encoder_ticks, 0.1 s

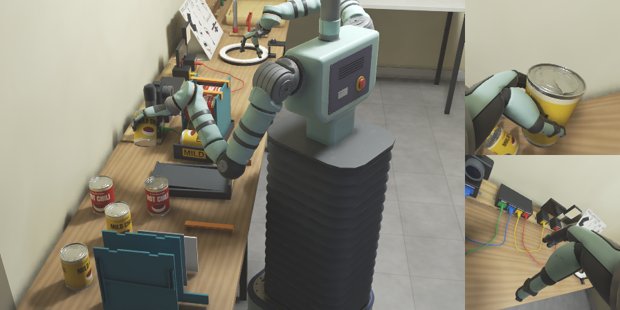R joints 82 67 -78 110 -143 76 -131, 529 -203 272, 0 0 -100, 100 0 0, 81, tips 13 -10 103, 18 89 104, 3 90 105. L joints 10 22 2 122 12 -116 101, 447 418 204, 34 23 -91, -38 -85 -36, 68, tips 13 1 105, 17 -80 105, 3 -80 105. Torso joints 332. Base. Camera -975 1451 1177, 59 -61 -53, -72 -69 -1
2976,2812,1159,3297,420,2913,556,81,13,-10,103,18,89,104,3,90,105,2166,2301,2067,3432,2182,733,3199,68,13,1,105,17,-80,105,3,-80,105,332,0,0,2048

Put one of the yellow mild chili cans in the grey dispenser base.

2972,2829,1162,3316,418,2910,562,81,13,-10,103,18,89,104,3,90,105,2162,2294,2066,3453,2179,719,3199,53,17,-50,93,17,-45,101,3,-61,103,332,-15,-17,2082
